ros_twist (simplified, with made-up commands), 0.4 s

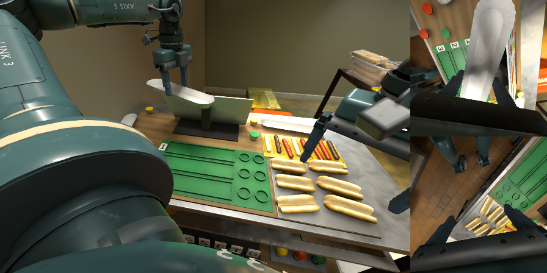R 351 28 277, 0 0 -100, 0 100 0, 110. L 356 503 268, 1 1 -100, 98 19 1, 64. Base. Head 48 40. Camera 86 64 484, 51 57 -64, 74 -67 0

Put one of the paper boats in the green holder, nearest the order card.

right_twist: {linear: {x: 0.000, y: 0.000, z: 0.000}, angular: {x: 0.00, y: 0.00, z: 0.00}}
right_gripper: {position: 0.110}
left_twist: {linear: {x: 0.064, y: -0.171, z: -0.146}, angular: {x: 0.01, y: 0.00, z: 0.95}}
left_gripper: {position: 0.062}
cmd_vel: {linear: {x: 0.000, y: 0.000}, angular: {z: 0.000}}
head: {pan: 0.00, tilt: 0.00}
